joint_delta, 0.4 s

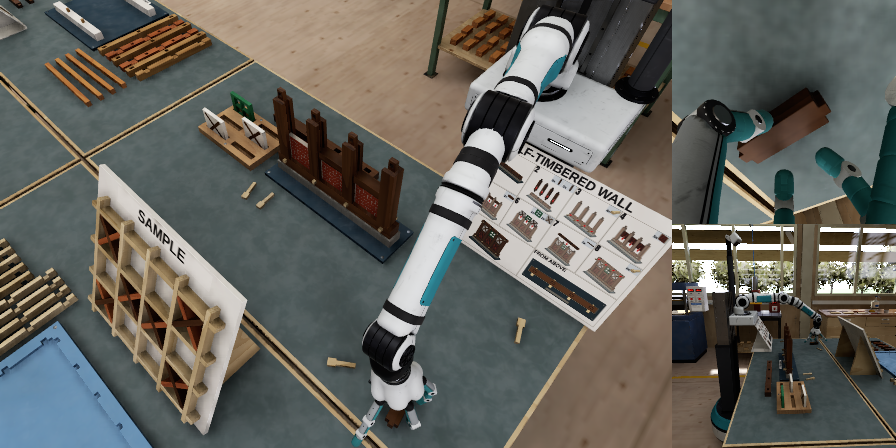R joints -11 79 46 15 56 -98, 746 188 41, -4 21 -98, -18 96 21, 52, tips 0 -29 147, 116 -38 126, 22 30 146, -21 30 147, -115 -38 127. Torso joints 794. Base. Camera 1018 267 1007, -43 -41 -81, -68 73 -1

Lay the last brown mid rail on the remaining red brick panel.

R498527479496492503501t500500500i500500500m500500500r500500500l500500500 B500500500
